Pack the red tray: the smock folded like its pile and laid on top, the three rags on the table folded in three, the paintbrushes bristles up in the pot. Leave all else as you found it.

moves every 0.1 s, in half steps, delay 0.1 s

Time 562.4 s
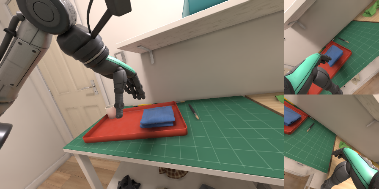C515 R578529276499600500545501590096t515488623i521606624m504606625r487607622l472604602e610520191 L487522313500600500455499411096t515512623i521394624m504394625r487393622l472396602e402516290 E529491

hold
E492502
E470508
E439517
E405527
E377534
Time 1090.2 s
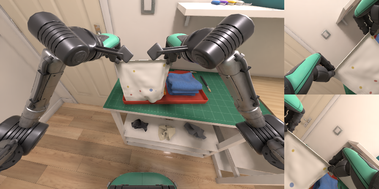C547 R524547338500588547487454588000t514541624i522550626m505548625r487547622l472549609e590572275 L475547337500588547477546414000t515455624i522448626m505451625r487453622l473451609e409573274 E500536

R501520512 L499520514
R501516518 L501516520
R501510524 L501510524500498500500
R503506528 L501504526
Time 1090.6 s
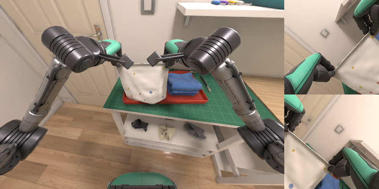C547 R524551340500589546487454588000t514541624i522550626m505548625r487547622l472549609e590573274 L475551341500588547477546414000t515455624i522448626m505451625r487453622l473451609e409574273 E500536

R504502530 L501502528
R502500530 L502500530
R501498528 L502500530
R501498528 L502500530
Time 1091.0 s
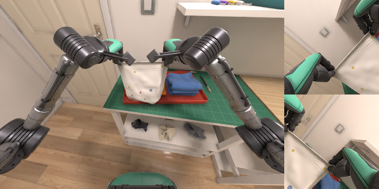C547 R524552347500589546487454588000t514541624i522550626m505548625r487547622l472549609e589573275 L475552347500588547478546414000t515455624i522448626m505451625r487453622l473451609e411573274 E500536

R504500530 L503498528
R504500530 L503498528
R501498528 L502500530
R501498528 L502500530
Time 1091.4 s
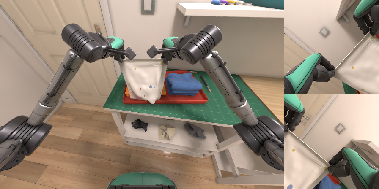C547 R525552352500589546487454588000t514541624i522550626m505548625r487547622l472549609e588572276 L476552352500588547478546414000t515455624i522448626m505451625r487453622l473451609e412573276 E500536

R502498530 L501498528
R503498528 L501498526
R501500516 L501500516
R500500504
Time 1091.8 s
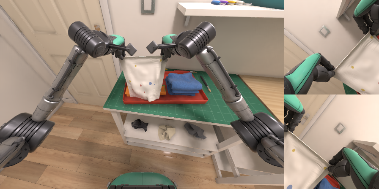C547 R525552359500589546487454588000t514541624i522550626m505548625r487547622l472549609e586571278 L476552359500588547478546414000t515455624i522448626m505451625r487453622l473451609e414571277 E500536

L500498500
hold
hold
hold
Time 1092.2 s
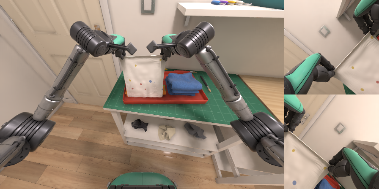C547 R525552359500589547487454588000t514541624i522550626m505548625r487547622l472549609e586571278 L476552359500588547478546414000t515455624i522448626m505451625r487453622l473451609e414571278 E500536

hold
hold
hold
hold
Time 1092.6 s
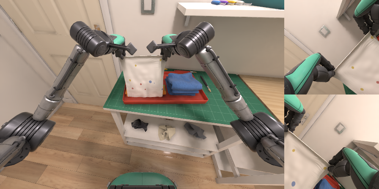C547 R525552359500589546487454588000t514541624i522550626m505548625r487547622l472549609e586571278 L476552359500588547478546414000t515455624i522448626m505451625r487453622l473451609e414571278 E500536

hold
hold
hold
R501498486 L501498484
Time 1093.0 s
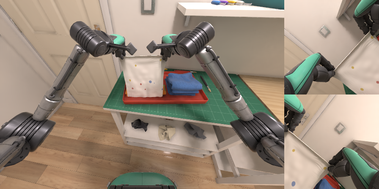C547 R525552359500589546487454588000t514541624i522550626m505548625r487547622l472549609e586571278 L476552359500588547478546414000t515455624i522448626m505451625r487453622l473451609e414571278 E500536

R505498472e515500489 L502498470
R506498464 L504498464
R506498464 L506498464
R504500464 L506500466
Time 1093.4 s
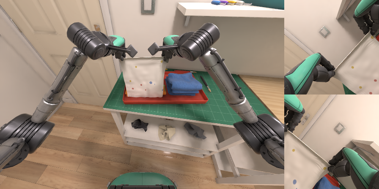C547 R526552354500588547487454588000t514541624i522550626m505548625r487547622l472549609e589572276 L477552354500588547478546414000t515455624i522448626m505451625r487453622l473451609e413573276 E500536

R504498466 L506500468
R506498466 L506498466e494500498
R508498466 L508498466
R510500465 L510498465
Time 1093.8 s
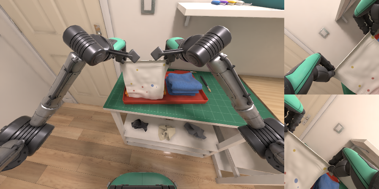C547 R527552347500588547487454588000t514541624i522550626m505548625r487547622l472549609e591572273 L478552347500588547478546414000t515455624i522448626m505451625r487453622l473451609e413573275 E500536

R510498467 L510500465
R510500467500500500500 L510500465
R510498467 L510498469
R507500480 L507498480
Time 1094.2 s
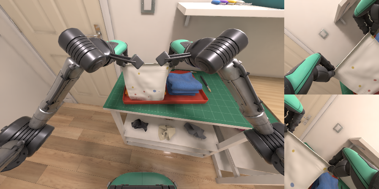C547 R530551340500588547488453588000t514541624i522550626m505548625r487547622l472549609e594573270 L481551340500588547478546414000t515455624i522448626m505451625r487453622l473451609e413574275 E500536

hold
R500500500
hold
hold
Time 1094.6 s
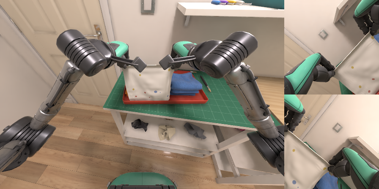C547 R531552338500588547488453588000t514541624i522550626m505548625r487547622l472549609e596574269 L482551338500588547478546414000t515455624i522448626m505451625r487453622l473451609e414574275 E500536

hold
hold
hold
hold
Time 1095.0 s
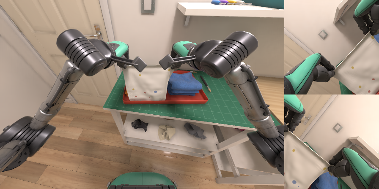C547 R531551338500588547488454588000t514541624i522550626m505548625r487547622l472549609e596574269 L482551338500588547478546414000t515455624i522448626m505451625r487453622l473451609e414574275 E500536

hold
hold
hold
hold
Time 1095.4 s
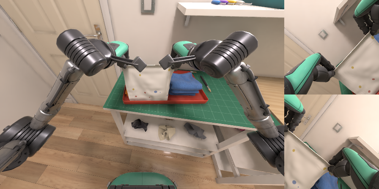C547 R531551338500588547488454588000t514541624i522550626m505548625r487547622l472549609e596574269 L482551338500588547478546414000t515455624i522448626m505451625r487453622l473451609e414574275 E500536

hold
hold
hold
hold
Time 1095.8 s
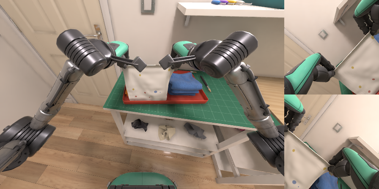C547 R531551338500588547488454588000t514541624i522550626m505548625r487547622l472549609e596574269 L482551338500588547478546414000t515455624i522448626m505451625r487453622l473451609e414574275 E500536

hold
hold
hold
hold
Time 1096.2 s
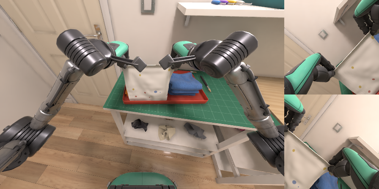C547 R531551338500588547488454588000t514541624i522550626m505548625r487547622l472549609e596574269 L482551338500588547478546414000t515455624i522448626m505451625r487453622l473451609e414574275 E500536

hold
hold
R502500508 L502500508
R503500518 L503500518
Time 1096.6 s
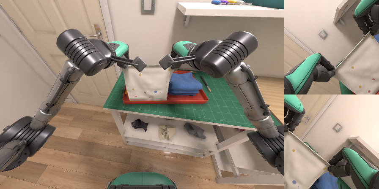C547 R531551338500588547488454588000t514541624i522550626m505548625r487547622l472549609e596574269 L482551338500588547478546414000t515455624i522448626m505451625r487453622l473451609e414574275 E500536

R503500522 L503502522
R503502520 L503502520
R499502516 L499500516
R493500514 L493500514
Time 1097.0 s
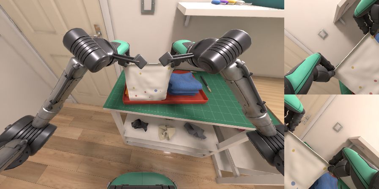C547 R531552342500588547488454588000t514541624i522550626m505548625r487547622l472549609e595573270 L482552342500588547478546414000t515455624i522448626m505451625r487453622l473451609e415574276 E500536

R489500515 L489500515
R485500513 L485500515
R485500513 L483500513
R485498513 L485500513
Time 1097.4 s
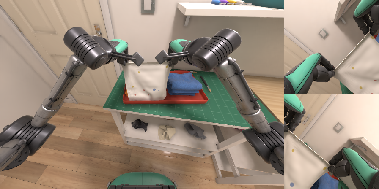C547 R528552345500588547488454588000t514541624i522550626m505548625r487547622l472549609e592573272 L479552345500588547478546414000t515455624i522448626m505451625r487453622l473451609e413573275 E500536

R485498515 L485500515
R487500515 L485500515
R489500517 L487500517
R491500518 L491500518
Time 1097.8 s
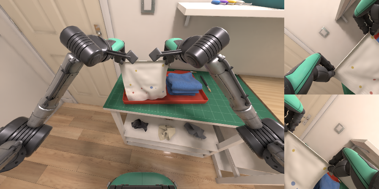C547 R526552348500588547488454588000t514541624i522550626m505548625r487547622l472549609e590573274 L476552348500588547478546414000t515455624i522448626m505451625r487453622l473451609e411573275 E500536

R495498518e496492508 L495498518
R497498520 L497498520
R499498520 L499498520
R501500520 L501500520
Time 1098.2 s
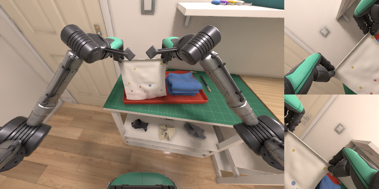C547 R524552353500588547488454588000t514541624i522550626m505548625r487547622l472549609e588572277 L475552352500588547478546414000t515455624i522448626m505451625r487453622l473451609e412573275 E500536

R501500522 L501500520
R501498522 L501498522
R501498520 L501498522
R501498518 L501498518
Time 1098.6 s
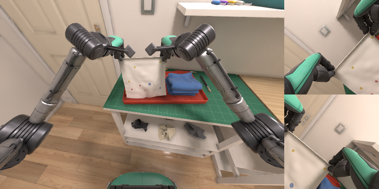C547 R524552357500588547488454588000t514541624i522550626m505548625r487547622l472549609e587571278 L475552356500588547478546414000t515455624i522448626m505451625r487453622l473451609e413572276 E500536

R501500512 L501500510
L498500504
hold
hold
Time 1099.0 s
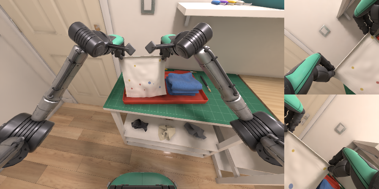C547 R524552359500588547487454588000t514541624i522550626m505548625r487547622l472549609e586571278 L475552359500588547478546414000t515455624i522448626m505451625r487453622l473451609e413572277 E500536

hold
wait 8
R500500508 L502496508
R503500518502500500500 L505494516502500500500
R505500522 L505492520
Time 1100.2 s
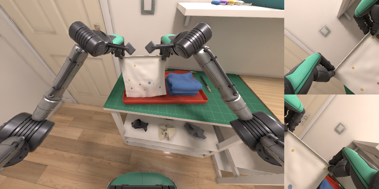C547 R524553361500588547488453588000t514541624i522550626m505548625r487547622l472549609e585571279 L475552361500588547478546414000t515455624i522448626m505451625r487453622l473451609e414571278 E500536

R505500520502500500500 L505492522502500500500
R505502520502500500500 L505494520
R505502520 L505498520502500500500
R505504520502500500500 L503498520
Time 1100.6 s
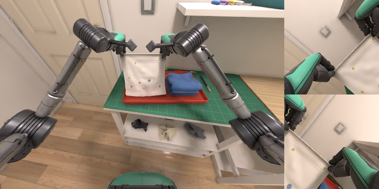C547 R525553365500588548488452587000t514541624i522550626m505548625r487547622l472549609e585570279 L476551365500588548478547414000t515455624i522448626m505451625r487453622l473451609e415570279 E500536

R503506520 L503502520502500500500
R503508520502500500500 L503504520502500500500
R503506520 L503506520
R503506520502500500500 L503508520502500500500
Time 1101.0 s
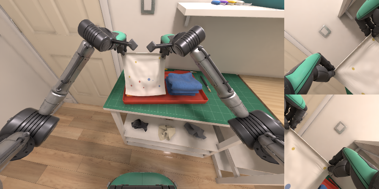C547 R525555370500587549488451587000t514541624i522550626m505548625r487547622l472549609e584570279 L476552370499587549478548415000t515455624i522448626m505451625r487453622l473451609e417569281 E500536

R501508518 L503510518
R501510518502500500500 L503510518502500500500
R503510518 L501510518e500496502
R503510518 L501510518
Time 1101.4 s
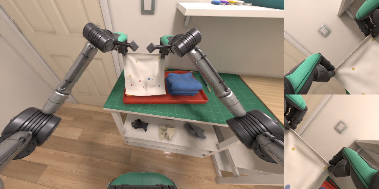C547 R525557374500587550488451586000t514541624i522550626m505548625r487547622l472549609e583570280 L476554374499587550477549416000t515456624i522448626m505451625r487453622l473451609e418569281 E500536

R503510518 L501510518
R503512518 L503510518
R501510516 L503510518
R501506510
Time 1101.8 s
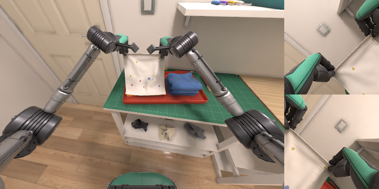C547 R526559378500587550488451586000t514541624i522550626m505548625r487547622l472549609e582571280 L477557378499587550477549416000t515456624i522448626m505451625r487453622l473451609e419569282 E500536

L500502502
hold
hold
R500500500
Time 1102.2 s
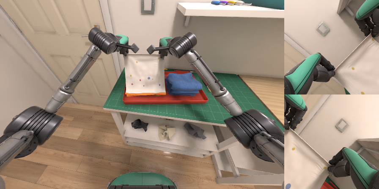C547 R526560378500587550488450586000t514541624i522550626m505548625r487547622l472549609e582571280 L477557378499587550477549416000t515456624i522448626m505451625r487453622l473451609e419569282 E500536

hold
hold
L500498500
hold
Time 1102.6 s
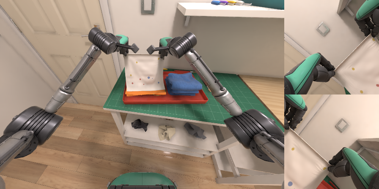C547 R526560379500587550488450586000t514541624i522550626m505548625r487547622l472549609e582571280 L477557378499587550477549416000t515456624i522448626m505451625r487453622l473451609e419569282 E500536

hold
hold
hold
hold
